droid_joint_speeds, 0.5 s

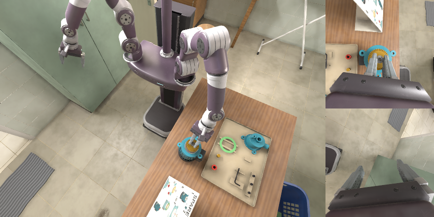R joints 43 -5 12 126 1 20 99, 324 -430 353, 32 -29 -90, 54 -73 42, 94. L joints 48 6 38 109 68 26 60, 375 402 242, 49 -7 -87, -16 -99 -1, 19. Torso joints 745. Base. Camera 598 372 1004, -37 -25 -89, -50 87 -3

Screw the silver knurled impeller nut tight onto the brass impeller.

[0.00, 0.00, 0.00, 0.00, 0.00, 0.00, 0.00, 0.00, 0.00, 0.02, 0.09, -0.05, 0.10, -0.02, -0.11, 1.00, 0.000, 0.000, 0.000, 0.000]
